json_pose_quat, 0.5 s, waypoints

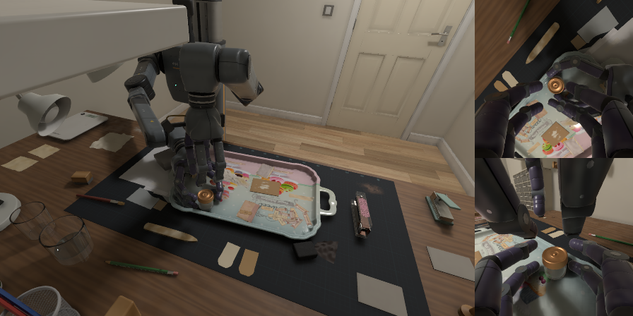R 795 461 40, 64 73 -24, 75 -66 0, 56, tips 22 -37 176, 22 37 176, -22 36 175, -22 -37 176. L 791 460 120, 15 4 -99, -69 -71 -14, 40, tips 22 29 176, 22 -29 176, -22 -29 176, -22 29 176. Camera 1192 692 506, -76 -27 -59, -35 94 3
{"right": {"position": [0.795, 0.461, 0.040], "rotation": [0.254, -0.717, -0.326, -0.561], "gripper": 0.056, "thumb": [0.022, -0.037, 0.176], "index": [0.022, 0.037, 0.176], "middle": [-0.022, 0.036, 0.175], "ring": [-0.022, -0.037, 0.176]}, "left": {"position": [0.791, 0.460, 0.120], "rotation": [0.048, -0.922, 0.380, -0.062], "gripper": 0.040, "thumb": [0.022, 0.029, 0.176], "index": [0.022, -0.029, 0.176], "middle": [-0.022, -0.029, 0.176], "ring": [-0.022, 0.029, 0.176]}}

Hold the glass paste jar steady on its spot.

{"right": {"position": [0.796, 0.461, 0.040], "rotation": [0.258, -0.716, -0.328, -0.559], "gripper": 0.022, "thumb": [0.022, -0.018, 0.173], "index": [0.022, 0.013, 0.171], "middle": [-0.022, 0.014, 0.171], "ring": [-0.022, -0.013, 0.171]}, "left": {"position": [0.797, 0.462, 0.106], "rotation": [0.026, -0.923, 0.383, -0.037], "index": [0.022, -0.030, 0.176], "ring": [-0.022, 0.030, 0.176]}}
